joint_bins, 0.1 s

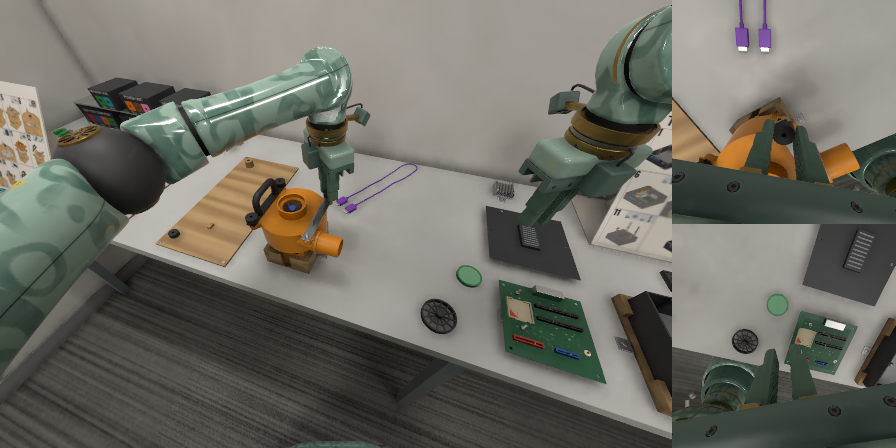R joints 128 63 -105 116 142 -115 81, 441 -303 1019, 0 -2 -100, 17 -99 2, 14. L joints 98 5 -81 63 124 -119 36, 583 14 948, 0 0 -100, -88 -48 0, 23. Torso joints 259. Base. Head 0 48. Camera 179 0 1292, 67 0 -74, 0 -100 0

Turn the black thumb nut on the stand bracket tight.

128 128 128 128 128 128 128 32 127 128 129 128 128 127 119 31 128 128 128 128 128 128
